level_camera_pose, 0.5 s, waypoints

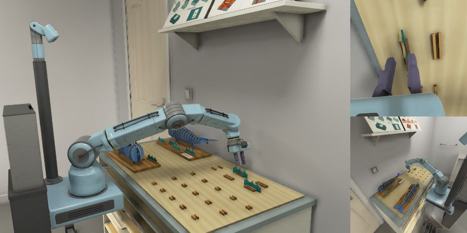R 294 489 1305, 17 94 -29, -87 0 -49, 24. Base. Camera 1362, 0 19 98, 100 2 0
R574622576517594471413500451024 B500500500

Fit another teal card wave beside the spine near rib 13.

R575631577516594471413500451024
